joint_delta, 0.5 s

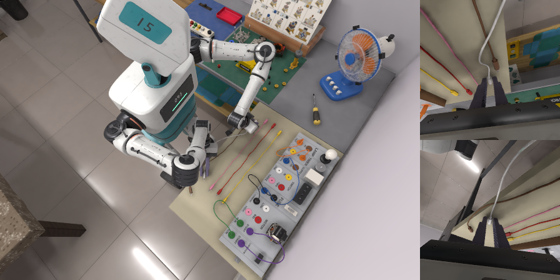R joints 102 1 -125 122 -99 90 0, 328 -136 18, 29 -49 -82, 87 50 0, 18. L joints 94 26 -119 114 -107 98 -15, 400 240 19, 15 56 -82, -97 26 0, 18. Torso joints 329. Base. Camera 564 -332 1096, -26 31 -91, 84 54 -6

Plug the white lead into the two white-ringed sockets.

R499503500499501497495482 L499503501501499496499482
